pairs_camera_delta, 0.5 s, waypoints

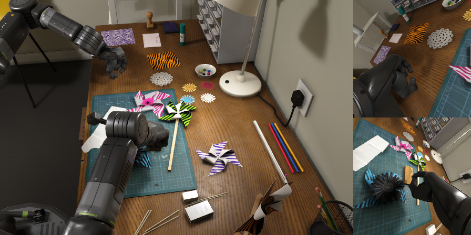R -78 96 861, 0 74 67, 39 -62 68, 0, tips 33 78 94, 29 110 121, 5 40 64, -10 37 59, -22 38 55. L -220 -158 1176, -1 75 66, -44 60 -67, 6, tips 18 -32 106, 18 -62 108, 6 -44 74, -10 -40 66, -21 -39 60. Camera 1454, 0 -74 -68

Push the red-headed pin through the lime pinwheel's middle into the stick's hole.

R: position x=+0 y=+0 z=+1 rotation rx=+0.0 ry=+0.0 rz=-0.1 thumb thumb_x=+0 thumb_y=+0 thumb_z=+0 index index_x=+0 index_y=-1 index_z=+1 middle middle_x=+1 middle_y=+1 middle_z=+0 ring ring_x=+0 ring_y=+0 ring_z=+0 little little_x=+0 little_y=+0 little_z=+0 | L: position x=+1 y=+4 z=+2 rotation rx=+0.0 ry=+0.1 rz=+0.0 grip=+1 thumb thumb_x=+0 thumb_y=+0 thumb_z=+0 index index_x=+0 index_y=+0 index_z=+0 middle middle_x=+0 middle_y=+0 middle_z=+1 ring ring_x=+0 ring_y=+0 ring_z=+0 little little_x=+0 little_y=+1 little_z=-1
